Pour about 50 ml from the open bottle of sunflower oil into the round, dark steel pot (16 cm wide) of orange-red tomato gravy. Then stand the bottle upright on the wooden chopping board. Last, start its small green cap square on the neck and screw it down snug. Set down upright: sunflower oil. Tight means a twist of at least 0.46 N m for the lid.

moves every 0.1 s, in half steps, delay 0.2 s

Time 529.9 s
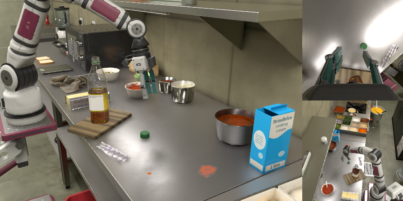C520 R495597519512599496466500406058e408494521

R485558448506500515500e524550415
R485546458503500512500e517546428
R489530474502500508500e510536450
R492518484501500504500e505524470
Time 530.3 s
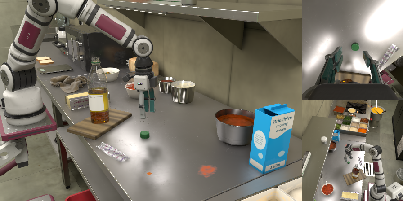C520 R492608510503600499466500406058e414505503

R496506491500500502500
hold
hold
R496504501500500500496
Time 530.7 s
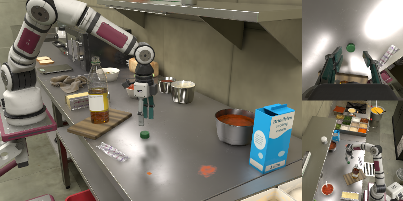C520 R492611507500600500466500406058e415508499

R497514503e505512486
R497528505e508522475
R497538505e512528472
R497540505e514530474
